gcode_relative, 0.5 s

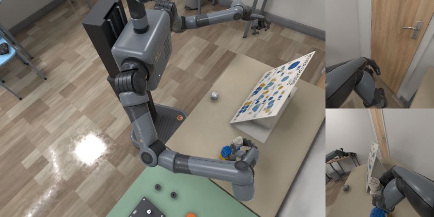R 537 -250 155, -48 60 -64, 77 64 2, 29, tips 17 22 123, 25 67 125, 6 68 124, -14 43 56. L 570 521 119, 48 -47 -74, -71 -70 -1, 22, tips 17 -20 107, 26 -73 109, 6 -44 75, -13 -40 66. Base. Camera 404 -598 1003, -25 44 -86, 94 32 -11

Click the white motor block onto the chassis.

T1 G91 G1 X0.3 Y-0.9 Z-3.8 A-0.5 B-0.5 C0.0 S14.4
T2 G91 G1 X0.0 Y0.0 Z0.0 A0.0 B0.0 C0.0 S22.2
